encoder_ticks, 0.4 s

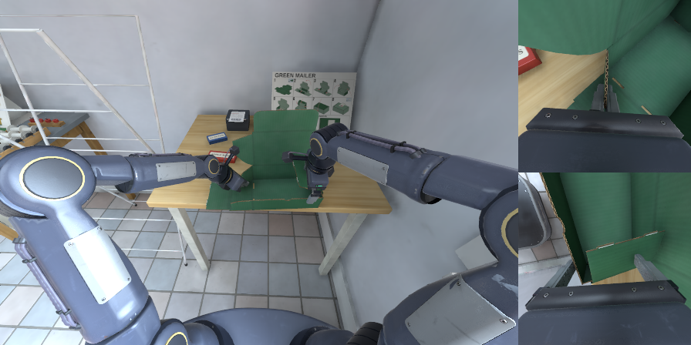R joints -32 17 -13 98 -25 57 -62, 485 -144 895, 31 -1 -95, 95 0 31, 110. L joints 4 29 16 103 -10 20 -33, 555 79 818, 47 -44 -76, -70 -72 -2, 3. Torso joints 328. Base. Camera 52 2 1347, 73 3 -68, 4 -100 0
1689,2241,1896,3162,1763,2692,1348,110,2090,2377,2234,3216,1935,2278,1677,3,328,0,0,2048

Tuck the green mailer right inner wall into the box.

1729,2376,1921,3011,1876,2867,1286,110,2087,2396,2224,3214,1926,2286,1675,4,326,0,0,2048
